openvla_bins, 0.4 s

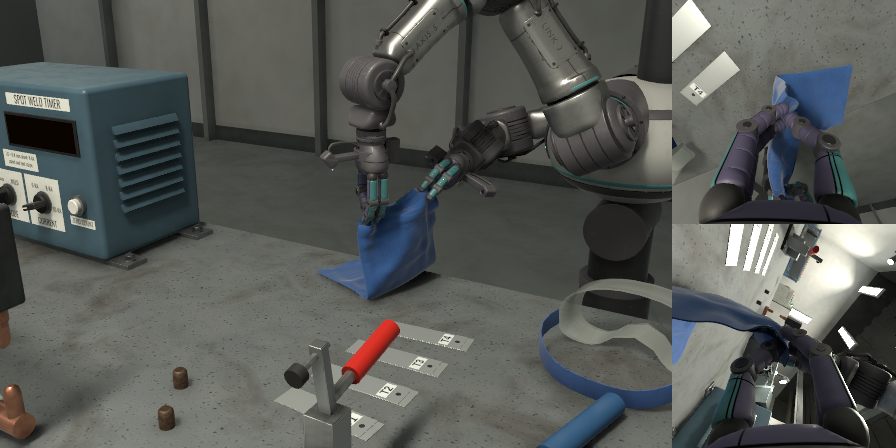R 123 -42 951, -54 44 -72, 34 -67 -66, 0, tips 0 -4 97, 8 2 98, -8 5 98. L 45 -12 920, 1 94 35, -40 -32 86, 0, tips 0 6 97, 8 -1 98, -8 -2 98. Camera 1272, -2 -94 -33

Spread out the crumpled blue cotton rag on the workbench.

139 147 123 134 120 135 0 128 128 128 128 128 128 128 128 128 141 150 118 136 110 128 0 128 128 128 128 128 128 128 128 128
